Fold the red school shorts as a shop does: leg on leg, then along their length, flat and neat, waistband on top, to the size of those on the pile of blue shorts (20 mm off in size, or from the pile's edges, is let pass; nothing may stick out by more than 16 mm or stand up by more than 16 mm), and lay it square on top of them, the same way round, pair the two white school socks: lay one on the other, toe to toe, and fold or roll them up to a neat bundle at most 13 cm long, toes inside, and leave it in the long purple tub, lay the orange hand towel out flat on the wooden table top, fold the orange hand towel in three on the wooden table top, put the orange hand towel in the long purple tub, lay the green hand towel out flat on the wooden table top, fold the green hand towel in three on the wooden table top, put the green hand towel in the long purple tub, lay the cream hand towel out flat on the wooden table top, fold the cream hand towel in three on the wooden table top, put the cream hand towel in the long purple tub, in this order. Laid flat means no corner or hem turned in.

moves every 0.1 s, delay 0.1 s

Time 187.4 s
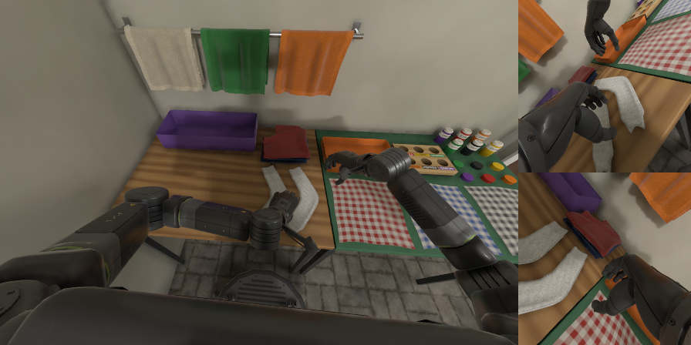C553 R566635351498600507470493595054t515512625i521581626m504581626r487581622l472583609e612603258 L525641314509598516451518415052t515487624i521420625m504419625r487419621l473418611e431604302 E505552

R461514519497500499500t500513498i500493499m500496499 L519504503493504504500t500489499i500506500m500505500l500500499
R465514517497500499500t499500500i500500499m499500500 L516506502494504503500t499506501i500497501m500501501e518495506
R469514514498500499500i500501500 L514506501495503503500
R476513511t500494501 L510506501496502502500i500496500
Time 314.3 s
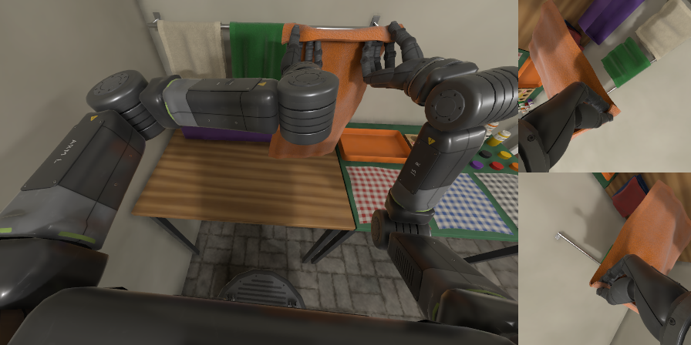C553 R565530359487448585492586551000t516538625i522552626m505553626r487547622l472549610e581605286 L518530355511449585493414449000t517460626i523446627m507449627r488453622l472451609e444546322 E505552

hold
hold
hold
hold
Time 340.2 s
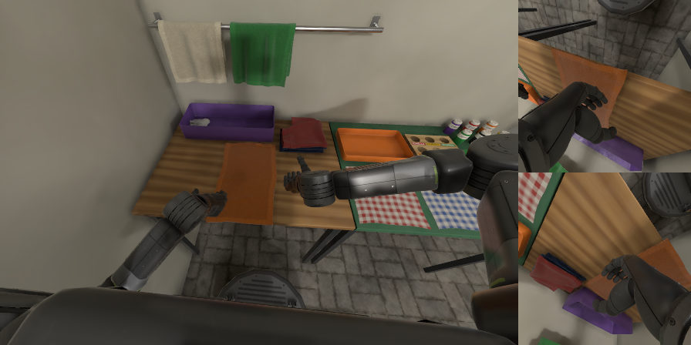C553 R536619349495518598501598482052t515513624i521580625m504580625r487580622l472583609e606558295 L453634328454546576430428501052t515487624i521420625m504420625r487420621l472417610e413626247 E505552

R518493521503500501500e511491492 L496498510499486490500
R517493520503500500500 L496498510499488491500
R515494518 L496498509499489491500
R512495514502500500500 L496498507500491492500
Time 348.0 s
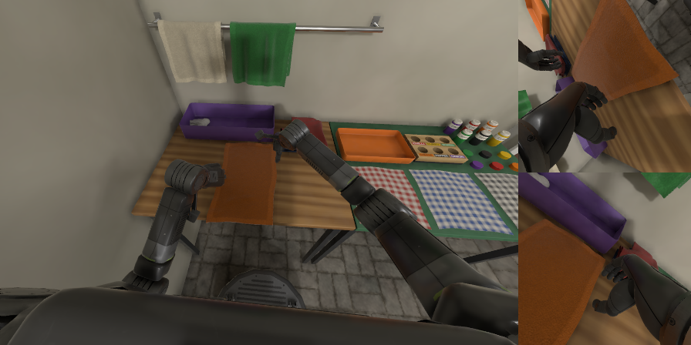C553 R519639380491600500501500600052t515513624i521580625m504580625r487580622l472583609e573599294 L453634344447572545416462461052t515487624i521420625m504420625r487420621l472417610e429629260 E505552

R498503499 L504500519499486489500e506497517
R498502500 L505500519499486488500e507497516
R498503500 L505499519499486488500e504495516
R498503499 L504499519499486488500e500494517
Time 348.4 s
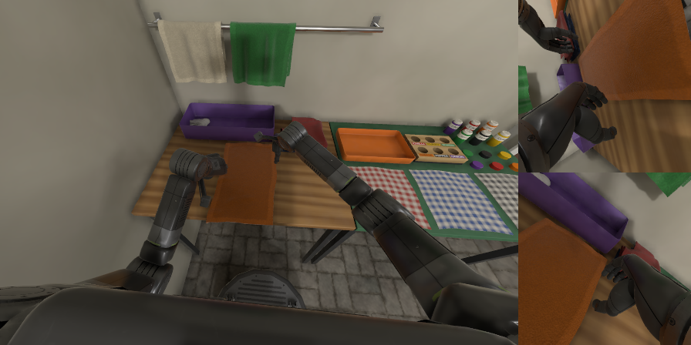C553 R518640380491600500501500600052t515513624i521580625m504580625r487580622l472583609e572600294 L455634351450580534420472447052t515487624i521420625m504420625r487420621l472417610e431628265 E505552

R498503499 L504500519499486488500e499494516
R498503499 L504501518499486488500e499494516
R498503499 L505501519498485488500e499493515
R498503499 L505502518498485487500e499493514
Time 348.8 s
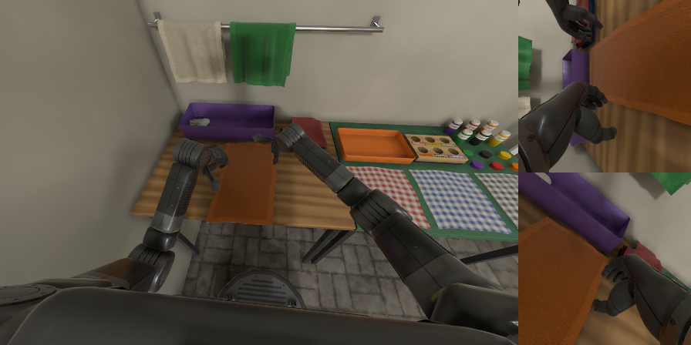C553 R517642380491600500501500600052t515513624i521580625m504580625r487580622l472583609e571600294 L457635358459588523428484432052t515487624i521420625m504420625r487420621l472417610e431625272 E505552

R498503500 L505502518498485487500e500494513
R499503499 L505503517498486488500e505496511
R499502499 L505504517498486488500e506496510
R499502499 L505505517498486488500e502495510
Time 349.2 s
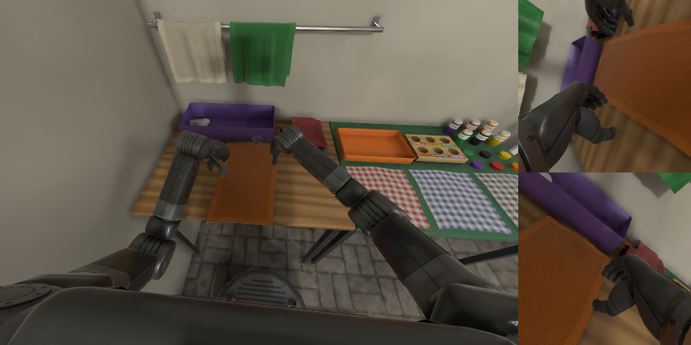C553 R516644380491600500501500600052t515513624i521580625m504580625r487580622l472583609e570601294 L459637367473596511444494417052t515487624i521420625m504420625r487420621l472417610e433622278 E505552

R499503499 L505505517498485488500e499494510
R499503499 L505506516498485488500e498494510
R499502499 L505507516498486487500e498494509
R499503499 L505508516498486487500e499494509
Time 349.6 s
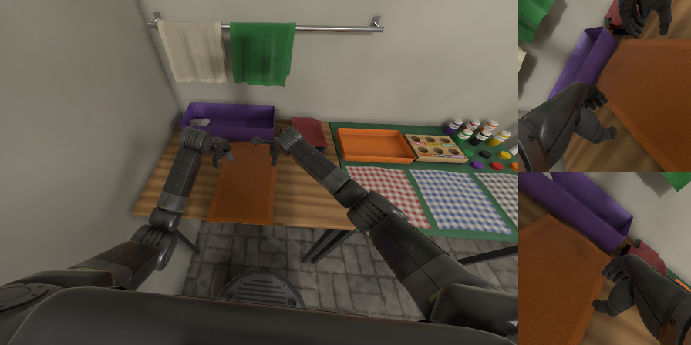C553 R515645380491600500501500600052t515513624i521580625m504580625r487580622l472583609e569601293 L462640374489599503463499407052t515487624i521420625m504420625r487420621l472417610e432620283 E505552

R499503499 L505508515498487488500e504495508
R499503499 L504509512498488490500e504497506
R499503499 L504510509498491492500e501497505
R499504499 L503510507499493495500e499498504
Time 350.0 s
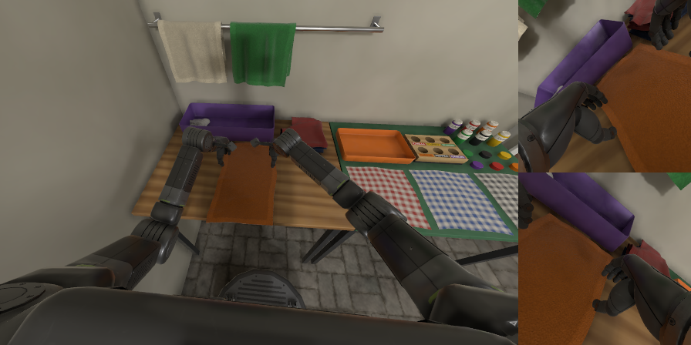C553 R515647380491600500501500600052t515513624i521580625m504580625r487580622l472583609e569601293 L464645380505600499480500402052t515487624i521420625m504420625r487420621l472417610e433618285 E505552

R499504499 L501509504500496497500e499499501
R500504499 L500509501
R500505499 L500508499
R500507499 L501508499
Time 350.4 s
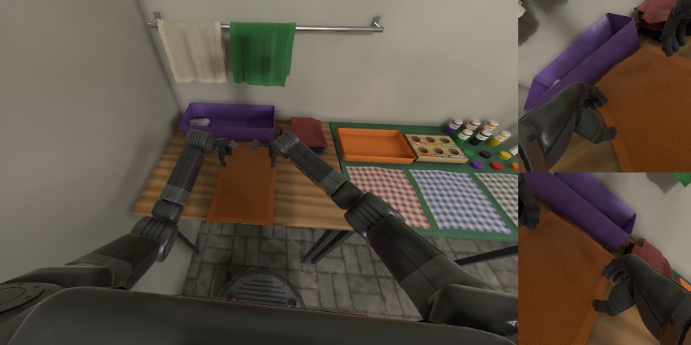C553 R514649380491600500501500600052t515513624i521580625m504580625r487580622l472583609e568602293 L465648381509600499485500401052t515487624i521420625m504420625r487420621l472417610e433618286 E505552

R500507499 L501508499
R501506499 L501508499
R501507499 L500507499
R501507499 L500506499
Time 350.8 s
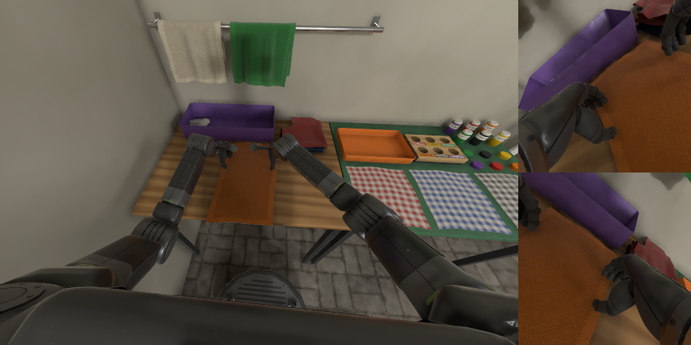C553 R514652380491600500501500600052t515513624i521580625m504580625r487580622l472583609e567603292 L465652381509600499485500401052t515487624i521420625m504420625r487420621l472417610e433618285 E505552

R500506499 L500506499
R500505499 L501505499
hold
R501501499 L500500499
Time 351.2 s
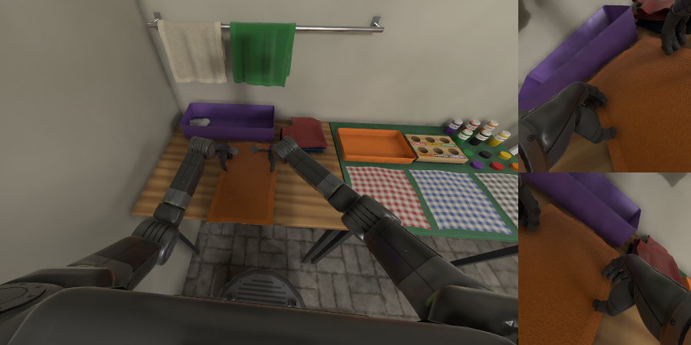C553 R514655380491600500501500600052t515513624i521580625m504580625r487580622l472583609e566603292 L465655381509600499485500401052t515487624i521420625m504420625r487420621l472417610e433619284 E505552

L500500499m500500501
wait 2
R501501500m500501501 L501500501
R501501502 L501500504
R501500503 L501500505m499499500
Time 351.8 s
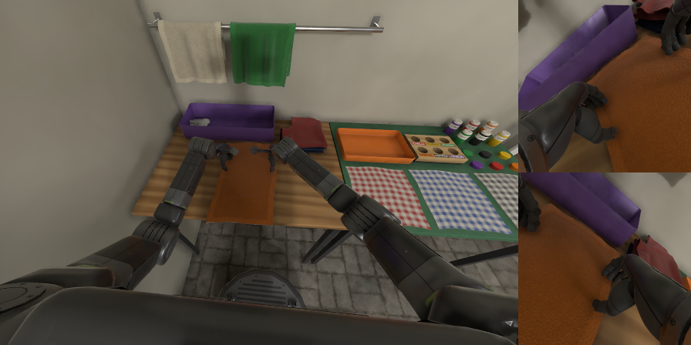C553 R514655380491600500501500600052t515513624i521580625m504579625r487580622l472583609e566603292 L465655382509600499485501401051t515487624i521420625m504421625r487420621l472417610e433619285 E505552

R501500503 L501499505t500500501e497495506
R501500503 L501500505m500498500e494494507
R501500503m500503501 L500500505m500497500e494494507
R501500503t501501500 L501499504t501499500e498496506
